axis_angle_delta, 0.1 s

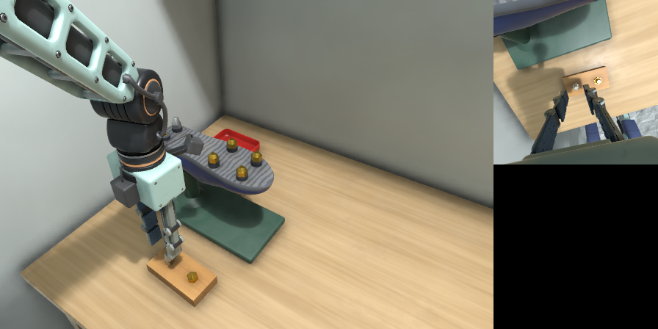R 471 207 86, -1 0 -100, 19 -98 0, 38. Base. Camera 322 -182 580, 51 57 -64, 74 -67 -1

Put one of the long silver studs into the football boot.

position: 0.0 0.0 -1.6; rotation: 0.00 0.00 1.00 0.5; gripper: 2.9
